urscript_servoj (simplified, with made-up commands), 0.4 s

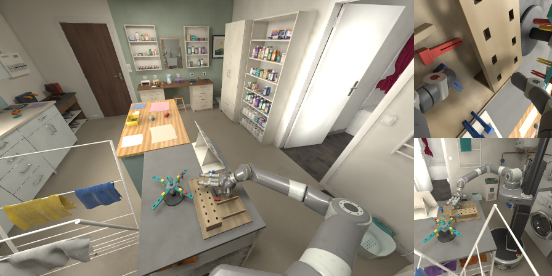R joints 52 91 77 110 -78 51 -61, 566 210 937, 1 68 -73, 0 73 68, 78, tips 0 -50 176, 30 122 159, 0 50 178, -30 123 159. Torso joints 850. Base. Camera 26 169 1735, 80 12 -58, 14 -99 0
servoj([0.9143, 1.5795, 1.3471, 1.9154, -1.3550, 0.8938, -1.0668])
rq_move(125)
set_thumb([0.000, -0.050, 0.176])
set_index([0.030, 0.122, 0.159])
set_middle([0.000, 0.050, 0.178])
set_ring([-0.030, 0.123, 0.159])
set_torso([0.850])
set_base([0.000, 0.000, 0.0000])

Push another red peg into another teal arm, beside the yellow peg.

servoj([0.7804, 1.6094, 1.3738, 1.7129, -1.2784, 1.0397, -1.3117])
rq_move(112)
set_thumb([0.000, -0.058, 0.175])
set_index([0.030, 0.126, 0.156])
set_middle([0.000, 0.051, 0.178])
set_ring([-0.030, 0.125, 0.156])
set_base([0.000, 0.000, 0.0002])
